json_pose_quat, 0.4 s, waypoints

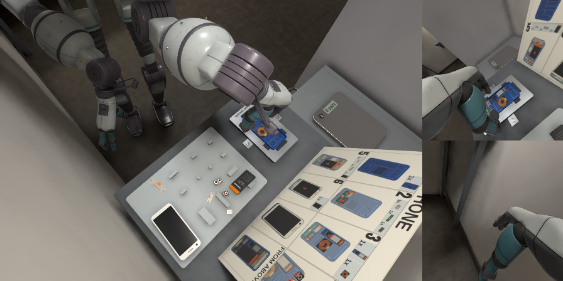R 337 -121 573, 0 1 -100, 82 -57 0, 119, tips 21 -14 152, 30 130 154, 6 130 154. L 617 290 897, 4 -10 -99, 20 -97 10, 30, tips 23 -23 137, 24 -93 137, 9 -54 92. Base. Camera 832 25 1482, -33 19 -93, 38 92 5
{"right": {"position": [0.337, -0.121, 0.573], "rotation": [0.003, -0.885, -0.465, -0.002], "gripper": 0.119, "thumb": [0.021, -0.014, 0.152], "index": [0.030, 0.130, 0.154], "middle": [0.006, 0.130, 0.154]}, "left": {"position": [0.617, 0.290, 0.897], "rotation": [0.051, 0.993, 0.103, 0.013], "gripper": 0.030, "thumb": [0.023, -0.023, 0.137], "index": [0.024, -0.093, 0.137], "middle": [0.009, -0.054, 0.092]}, "base": [0.000, 0.000, 0.000]}

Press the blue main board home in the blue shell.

{"right": {"middle": [0.006, 0.130, 0.155]}, "left": {"position": [0.627, 0.272, 0.899], "rotation": [0.065, 0.996, 0.056, -0.002], "gripper": 0.051, "thumb": [0.023, -0.008, 0.153], "index": [0.021, -0.106, 0.154], "middle": [0.009, -0.054, 0.093]}}
